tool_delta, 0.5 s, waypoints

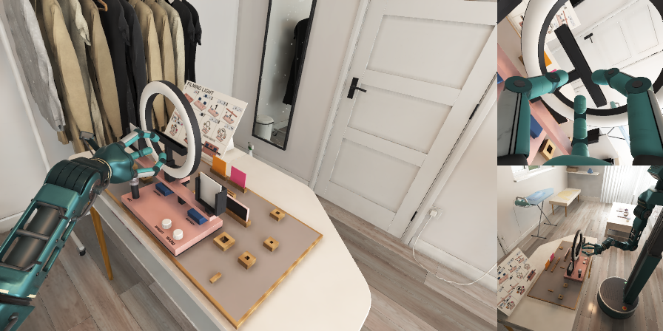R -209 327 593, 49 5 87, 77 -50 -41, 36, tips 0 -27 152, 23 13 152, -23 13 152. Base. Camera 595, 6 51 86, 99 -11 0

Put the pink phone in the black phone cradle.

R645545493497519538498t500502500i499500500m500499501
